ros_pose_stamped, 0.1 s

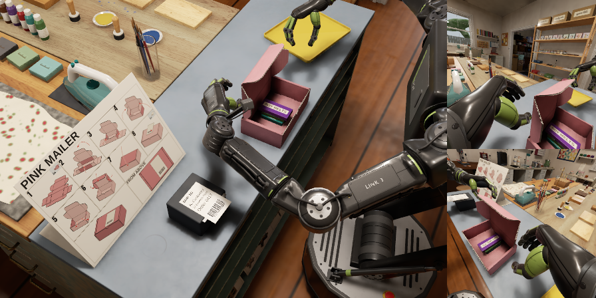R 428 -202 1045, -8 46 -89, 97 23 3, 39, tips 15 20 124, 21 74 125, 4 75 125, -13 75 122, -27 76 110. L 574 69 1041, -25 -77 -59, -75 54 -39, 39, tips 15 -20 124, 21 -74 126, 4 -74 125, -12 -74 122, -27 -77 109. Base. Camera 341 941 1955, 18 -59 -79, -96 -28 -1
right_pose: {position: {x: 0.4282, y: -0.2018, z: 1.0451}, orientation: {x: -0.601, y: -0.763, z: -0.159, w: 0.177}}
right_gripper: {position: 0.0394}
right_thumb: {thumb_x: 0.0145, thumb_y: 0.0196, thumb_z: 0.1239}
right_index: {index_x: 0.0209, index_y: 0.0736, index_z: 0.1253}
right_middle: {middle_x: 0.0042, middle_y: 0.0745, middle_z: 0.1251}
right_ring: {ring_x: -0.0126, ring_y: 0.0748, ring_z: 0.1218}
right_little: {little_x: -0.0275, little_y: 0.0764, little_z: 0.1097}
left_pose: {position: {x: 0.5738, y: 0.0689, z: 1.0413}, orientation: {x: 0.331, y: -0.829, z: 0.348, w: 0.288}}
left_gripper: {position: 0.0390}
left_thumb: {thumb_x: 0.0153, thumb_y: -0.0201, thumb_z: 0.1241}
left_index: {index_x: 0.0211, index_y: -0.0741, index_z: 0.1256}
left_middle: {middle_x: 0.0040, middle_y: -0.0742, middle_z: 0.1251}
left_ring: {ring_x: -0.0123, ring_y: -0.0744, ring_z: 0.1220}
left_little: {little_x: -0.0275, little_y: -0.0769, little_z: 0.1094}
base: {forward: 0.0000, left: 0.0000, turn_left: 0.000}

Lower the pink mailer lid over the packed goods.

right_pose: {position: {x: 0.4623, y: -0.2180, z: 1.0308}, orientation: {x: -0.573, y: -0.784, z: -0.168, w: 0.167}}
right_thumb: {thumb_x: 0.0145, thumb_y: 0.0194, thumb_z: 0.1239}
right_index: {index_x: 0.0208, index_y: 0.0737, index_z: 0.1253}
right_middle: {middle_x: 0.0042, middle_y: 0.0740, middle_z: 0.1260}
right_ring: {ring_x: -0.0126, ring_y: 0.0747, ring_z: 0.1218}
right_little: {little_x: -0.0275, little_y: 0.0763, little_z: 0.1097}
left_pose: {position: {x: 0.5742, y: 0.0688, z: 1.0411}, orientation: {x: 0.330, y: -0.829, z: 0.348, w: 0.288}}
left_gripper: {position: 0.0393}
left_thumb: {thumb_x: 0.0154, thumb_y: -0.0198, thumb_z: 0.1242}
left_index: {index_x: 0.0211, index_y: -0.0744, index_z: 0.1249}
left_middle: {middle_x: 0.0041, middle_y: -0.0744, middle_z: 0.1252}
left_ring: {ring_x: -0.0123, ring_y: -0.0742, ring_z: 0.1220}
left_little: {little_x: -0.0271, little_y: -0.0769, little_z: 0.1092}
